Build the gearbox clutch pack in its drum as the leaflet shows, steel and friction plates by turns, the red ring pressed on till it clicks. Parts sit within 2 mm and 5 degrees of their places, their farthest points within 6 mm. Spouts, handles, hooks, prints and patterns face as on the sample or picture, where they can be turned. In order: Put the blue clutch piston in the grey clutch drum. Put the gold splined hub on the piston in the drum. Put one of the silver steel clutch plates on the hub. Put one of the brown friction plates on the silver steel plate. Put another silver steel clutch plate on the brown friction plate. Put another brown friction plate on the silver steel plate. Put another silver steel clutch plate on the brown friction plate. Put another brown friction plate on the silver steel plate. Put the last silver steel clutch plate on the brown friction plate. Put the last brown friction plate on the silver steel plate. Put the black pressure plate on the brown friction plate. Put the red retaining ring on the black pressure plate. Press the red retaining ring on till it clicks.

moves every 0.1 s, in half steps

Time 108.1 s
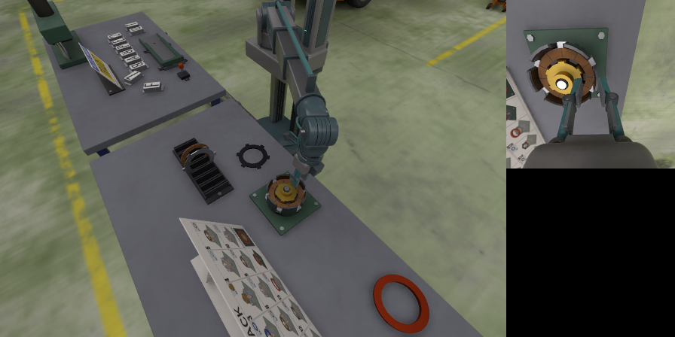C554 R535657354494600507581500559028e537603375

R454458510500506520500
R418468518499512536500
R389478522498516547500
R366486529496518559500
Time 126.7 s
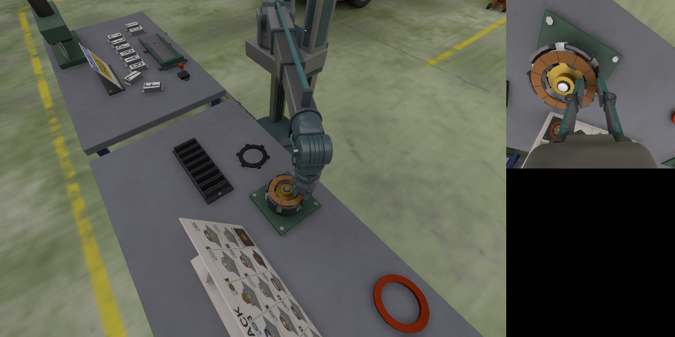C554 R535660342503600508591501459025e533605363

hold
R502498499
R505496497
R507494497
R507496497
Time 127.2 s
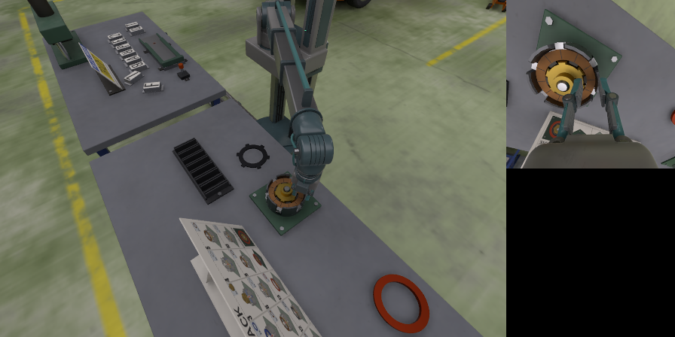C554 R536659342503600508591501459027e533605362

hold
hold
hold
R500484500500500500509
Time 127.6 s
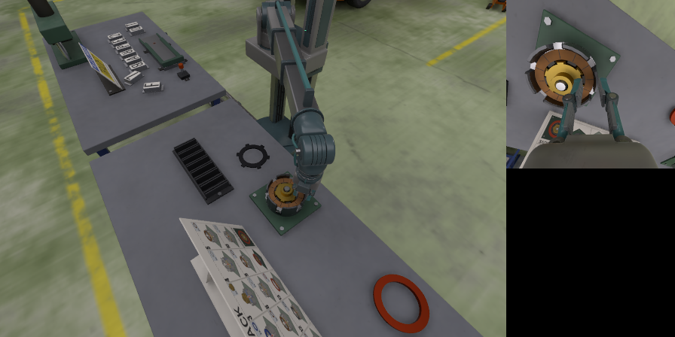C554 R536659342503600508591501459027e534604362

R497468503500502500500
R485458520500510500500
R470462540500522500500
R448478568498536501500
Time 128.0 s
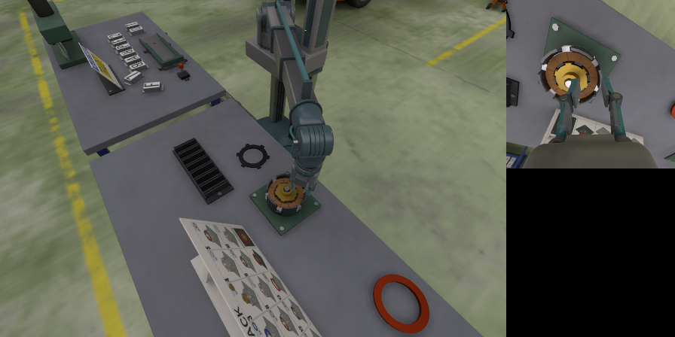C554 R534654345504600508588501453036e532600364

R428492593498550501500
R416504609499558503500
R409516617499562503500
R408528620499562503500
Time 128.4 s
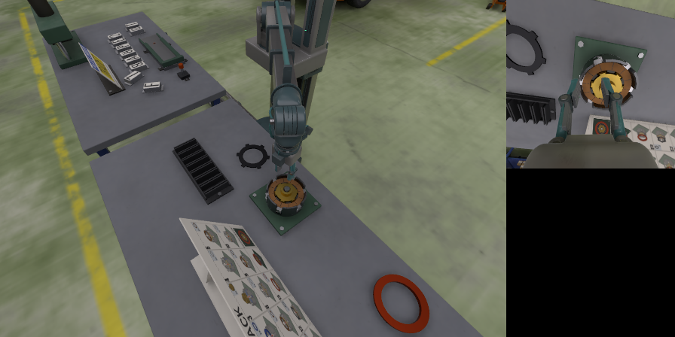C554 R522654361505600506571501429036e521600380

R407540618496560502500
R410550614496554502500
R413560608498548501500
R428568593499540503500
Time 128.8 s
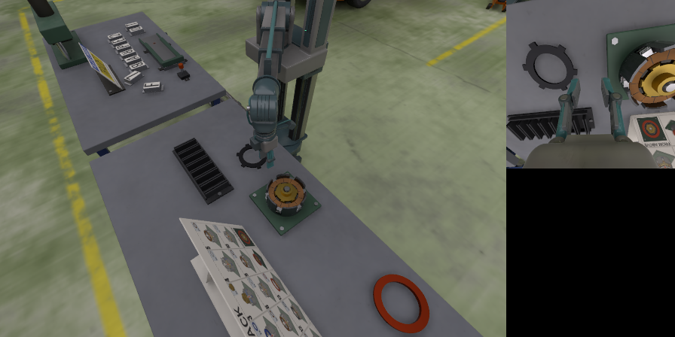C554 R508662378505600503548500412036e509606400

R443572572501530502500
R466564546501520502500
R483552525
R494534511
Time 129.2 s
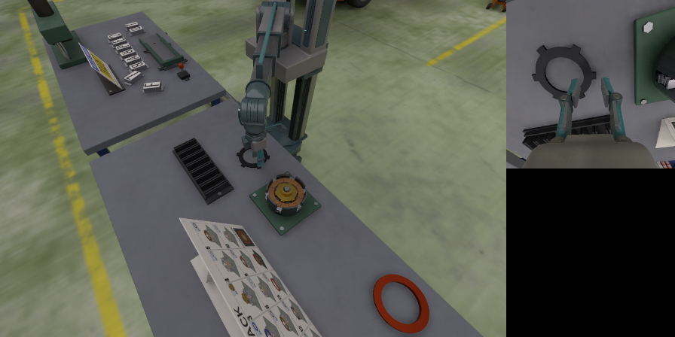C554 R502671386505600502538500407036e503615409

hold
hold
hold
hold
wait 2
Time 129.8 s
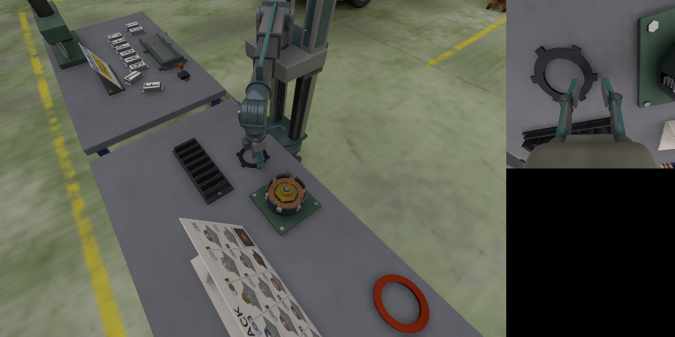C554 R502673386505600502538500407036e503617410

R500514500
R500528500
R500540500497500499500
R500540500
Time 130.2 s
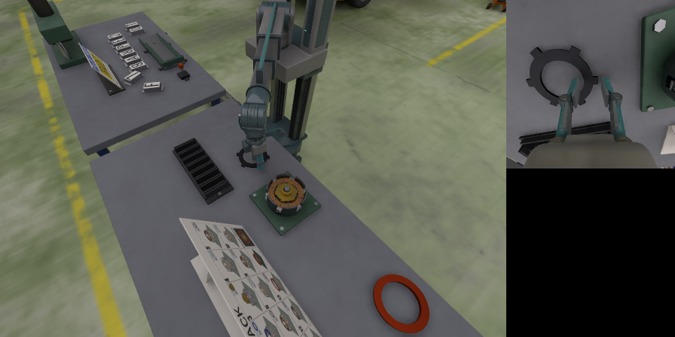C554 R502677386505600502538500407036e503620410

R500530500
R500518500500498500500
hold
hold
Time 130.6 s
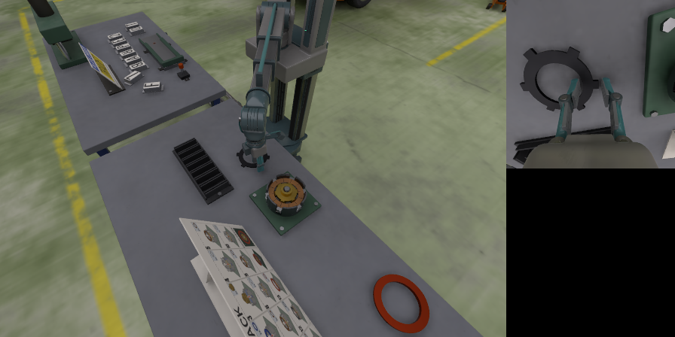C554 R502680386505600502538500408036e503623410

R500500500500500500500
hold
R500500500500500500463
hold
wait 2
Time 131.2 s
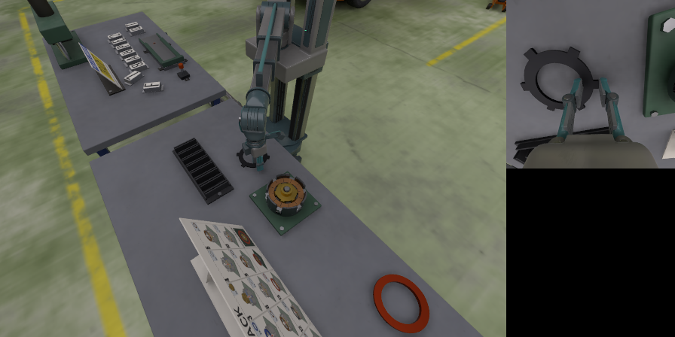C554 R502680386505600502538500408028e503623410

hold
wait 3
R500484500
R503464497
R510434484500498500500
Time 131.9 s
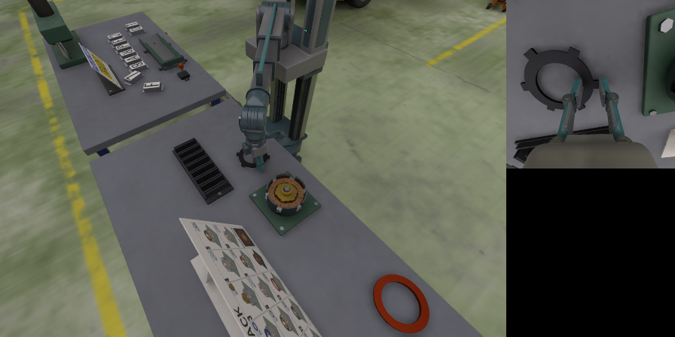C554 R502678386505600501538499408028e503621410

R522412466500496500500
R541404435500492500500
R556406410500490500500
R567412392500488500500
